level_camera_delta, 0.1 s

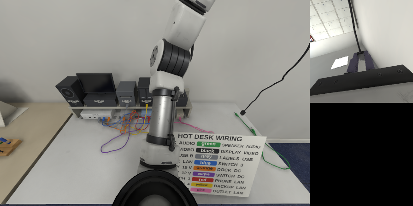R 392 -233 311, 99 -3 17, -17 0 99, 19. Base. Head 0 43. Camera 625, 0 68 73, 100 0 0

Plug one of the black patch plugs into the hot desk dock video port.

R499500500500500500481 B500500500
